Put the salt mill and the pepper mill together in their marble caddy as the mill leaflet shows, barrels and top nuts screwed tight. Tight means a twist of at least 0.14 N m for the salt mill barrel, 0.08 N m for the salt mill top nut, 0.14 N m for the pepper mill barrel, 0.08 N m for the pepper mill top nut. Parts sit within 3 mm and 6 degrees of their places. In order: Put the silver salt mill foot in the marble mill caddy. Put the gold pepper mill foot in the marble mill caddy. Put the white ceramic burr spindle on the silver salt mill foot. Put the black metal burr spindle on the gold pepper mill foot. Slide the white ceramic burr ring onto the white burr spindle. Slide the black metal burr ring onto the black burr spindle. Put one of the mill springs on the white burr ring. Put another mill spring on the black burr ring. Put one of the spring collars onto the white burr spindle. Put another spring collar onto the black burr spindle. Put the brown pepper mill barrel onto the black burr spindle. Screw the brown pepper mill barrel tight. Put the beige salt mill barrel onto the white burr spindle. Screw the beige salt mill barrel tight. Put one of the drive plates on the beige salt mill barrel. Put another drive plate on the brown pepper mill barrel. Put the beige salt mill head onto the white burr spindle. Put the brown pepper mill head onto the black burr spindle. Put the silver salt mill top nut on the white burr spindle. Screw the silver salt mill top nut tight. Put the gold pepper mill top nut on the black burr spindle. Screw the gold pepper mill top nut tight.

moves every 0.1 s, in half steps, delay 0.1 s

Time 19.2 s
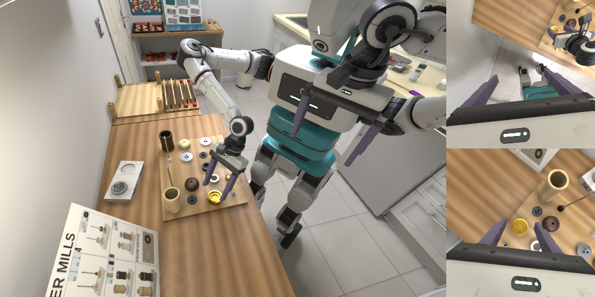C546 R498663352469590468428500569078e475571426 L563589339500600500426500568128e634536320

R498524501
R501536502
R501544502
R501540502
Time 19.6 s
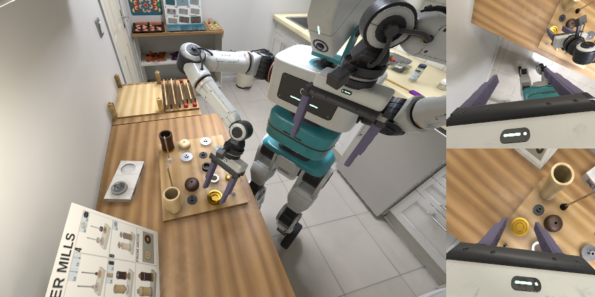C546 R498669352469590468428500569078e474574425 L563589339500600500426500568128e634536320

R500528500
R500514500
hold
hold
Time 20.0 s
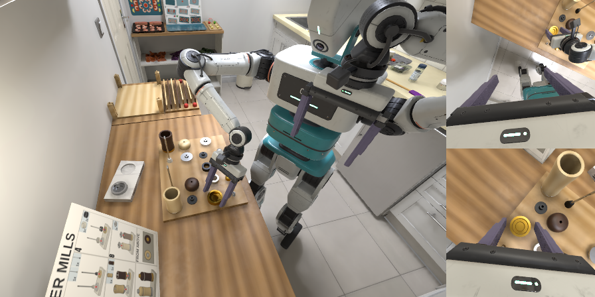C546 R498674353469590468428500569078e474578424 L563589339500600500426500568128e634536320

R500500500500500500467
hold
hold
hold
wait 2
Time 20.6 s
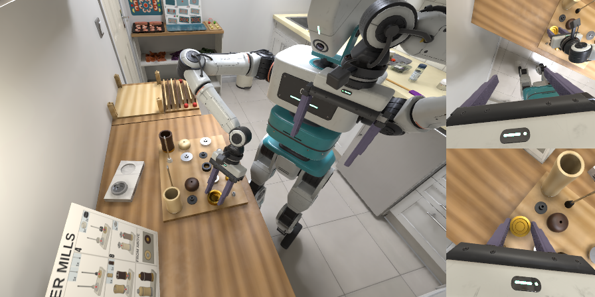C546 R498674353469590468428500569057e474578424 L563589339500600500426500568128e634536320

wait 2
R507486508
R511472517500502500500
R506458536500508500500e495468523
R491448550500512500500e489462542
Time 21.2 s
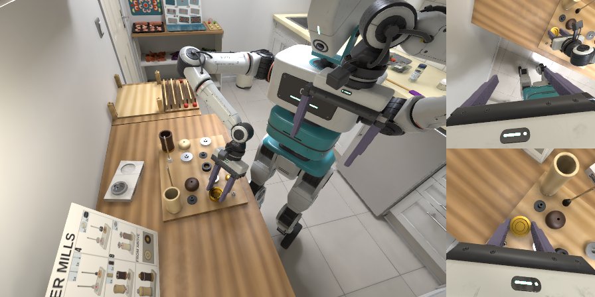C546 R499668357469590469430500571057e474574426 L563589339500600500426500568128e634536320

R457448551502514499500e483466564
R423452542502514499500e481470581
R405456538500514500500
R402456538500512500500
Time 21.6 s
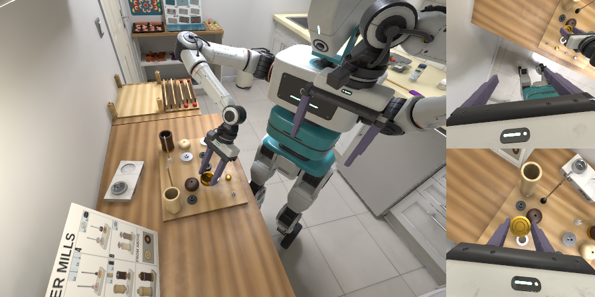C546 R488659365467590472436500577057e471569438 L563589339500600500426500568128e634536320

R403454539501512502500
R405454538501514502500e496492577
R405454538501514502500e502492567
R405454538501514502500e504496562
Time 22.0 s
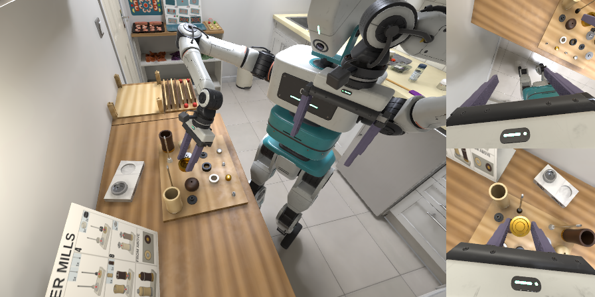C546 R464648375464590476445500583057e469567461 L563589339500600500426500568128e634536320

R405454538500514500500e505500554
R405454538500514500500e504502545
R404458537501514502500e504502537
R403466535501514502500e504504528
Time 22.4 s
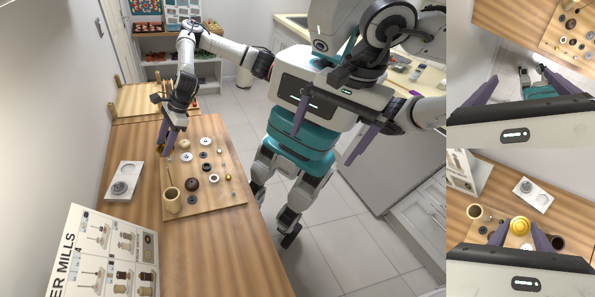C546 R443638384462590480454500589057e470567472 L563589339500600500426500568128e634536320

R398486530501514502500e500508513
R396510523501514502500e495514496
R406540511499514503500e492516481
R418566499499512503500e489522467
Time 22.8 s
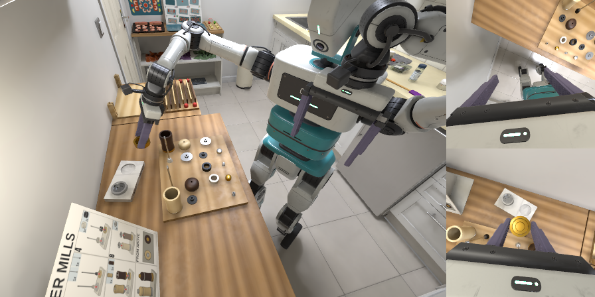C546 R421640389460590484463500593057e469570471 L563589339500600500426500568128e634536320

R431584490499510503500e488528457
R441592484498508501500e487532448
R447592483498508501500
R456586485499506503500
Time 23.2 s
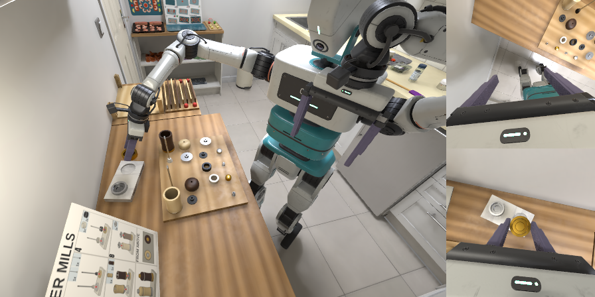C546 R409656387459590487469500595057e467575464 L563589339500600500426500568128e634536320

R471570489501504502500
R487548493
R497524495498500501500
R502508499
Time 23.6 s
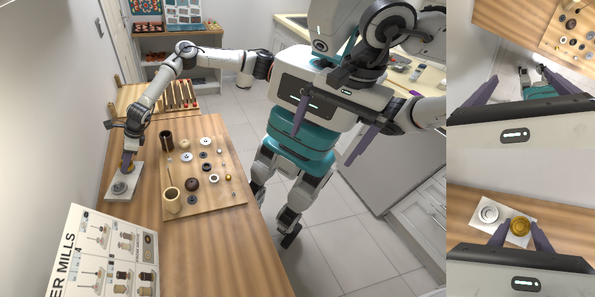C546 R403670385458590488472500596057e466582455 L563589339500600500426500568128e634536320

hold
R502500499
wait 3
R501500497
hold
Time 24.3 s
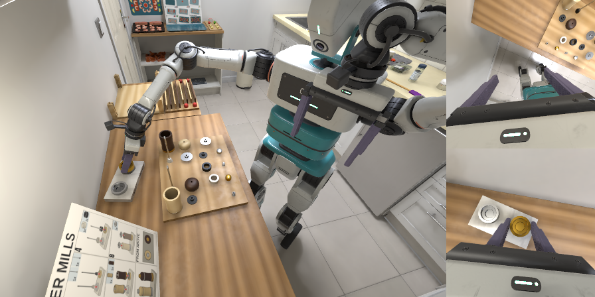C546 R403670385458590488472500596057e466583455 L563589339500600500426500568128e634536320

hold
hold
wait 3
R502502504505500488500
R503506505509500475500
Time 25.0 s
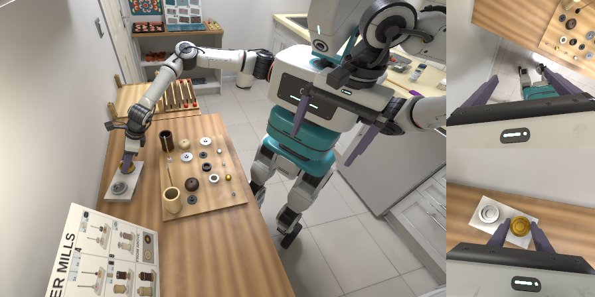C546 R403670385459590488472500596057e466583454 L563589339500600500426500568128e634536320

R501508502508500473500
R499510498506500478500
R499506498505500488500
R496502497
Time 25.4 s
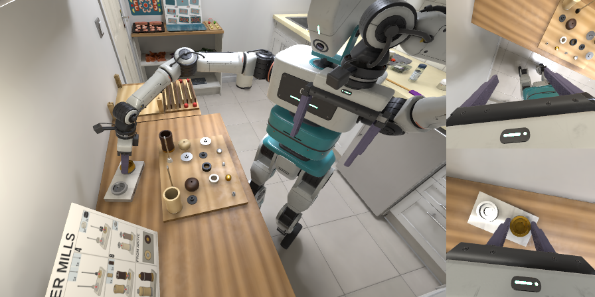C546 R403672385476597493472500596057e466587445 L563589339500600500426500568128e634536320

R495498498
R496500500
R497502499498500505500
R500504500495500512500
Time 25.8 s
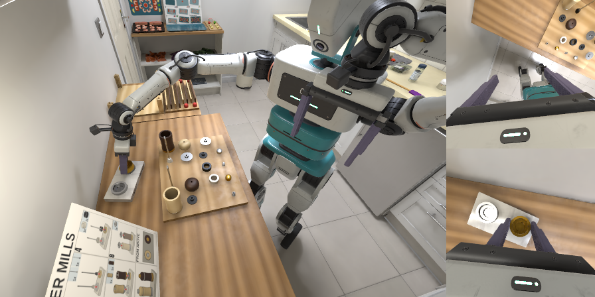C546 R403672385476597494472499596057e467587444 L563589339500600500426500568128e634536320

R501504502493500517500
R504506503493500520500
R504508503494500519500
R504508503496500514500
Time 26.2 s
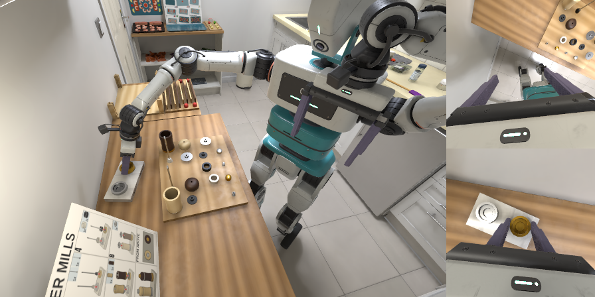C546 R403673385462592489472500596057e466584453 L563589339500600500426500568128e634536320

R502504499
R502502499499500503500e498510505
R499502498
hold
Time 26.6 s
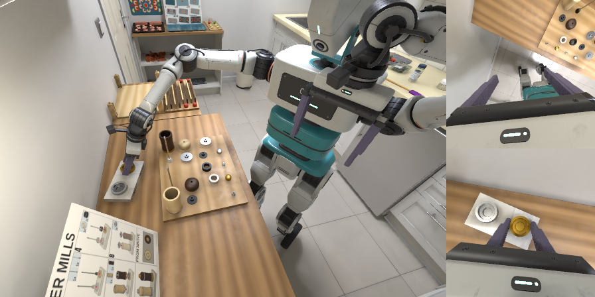C546 R403674385458590488472500596057e465585454 L563589339500600500426500568128e634536320

hold
hold
R500504500500500500517
hold
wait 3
